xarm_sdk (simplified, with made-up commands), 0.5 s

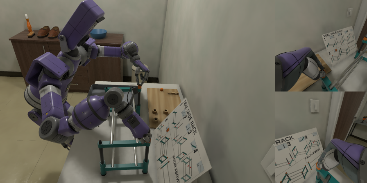R 616 -373 251, 33 33 -88, 66 -75 -3, 0, tips 15 37 124, 17 51 125, 6 43 74, -10 40 66. L 501 35 250, -5 -47 -88, -100 6 2, 0, tips 15 -36 124, 16 -56 126, 6 -43 74, -10 -40 66. Base. Camera 658 -914 830, -15 82 -56, 98 20 4
right.set_servo_cartesian([616.2, -373.3, 251.2, -177.8, -28.0, 40.4])
right.set_gripper_position(0)
right.move_thumb(15.1, 37.3, 124.5)
right.move_index(16.7, 51.2, 125.4)
right.move_middle(6.2, 43.1, 74.5)
right.move_ring(-9.9, 40.2, 66.1)
left.set_servo_cartesian([501.4, 34.7, 250.2, 178.5, -27.9, -92.8])
left.set_gripper_position(0)
left.move_thumb(14.9, -36.3, 124.2)
left.move_index(16.0, -55.6, 125.8)
left.move_middle(6.1, -43.1, 74.3)
left.move_ring(-9.9, -40.3, 65.9)
base.move(0.0, 0.0, 0.0)

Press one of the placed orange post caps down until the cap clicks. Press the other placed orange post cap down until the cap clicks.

right.set_servo_cartesian([615.7, -373.7, 234.9, -177.7, -27.9, 40.4])
right.set_gripper_position(4)
right.move_thumb(16.1, 44.8, 121.8)
right.move_index(17.8, 44.5, 123.1)
right.move_middle(6.2, 43.2, 72.0)
right.move_ring(-9.9, 40.2, 63.6)
left.set_servo_cartesian([501.8, 34.9, 234.4, 178.5, -27.9, -92.8])
left.move_thumb(15.2, -42.3, 122.3)
left.move_index(17.5, -46.6, 122.8)
left.move_middle(6.1, -43.1, 71.3)
left.move_ring(-9.9, -40.3, 62.9)
